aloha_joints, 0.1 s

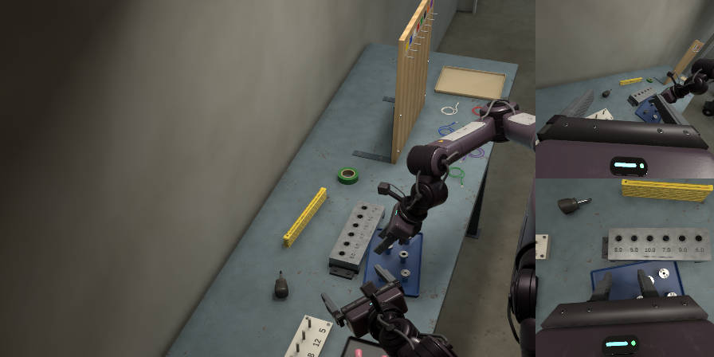R joints 55 50 -68 124 -80 -47 -35, 456 -149 92, 50 4 -87, 9 -100 0, 46. L joints -16 32 39 141 -69 4 -105, 422 191 291, 66 -70 -27, -67 -71 21, 110. Torso joints 722. Camera 131 1133 1354, 34 -70 -62, -92 -40 -6
[-0.287, 0.564, 0.673, 2.466, -1.212, 0.074, -1.837, 1.00, 0.968, 0.881, -1.184, 2.167, -1.398, -0.819, -0.605, 0.42, 0.722]

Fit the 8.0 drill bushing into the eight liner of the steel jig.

[-0.287, 0.565, 0.673, 2.466, -1.212, 0.075, -1.837, 1.00, 1.000, 0.867, -1.220, 2.164, -1.434, -0.829, -0.508, 0.42, 0.722]
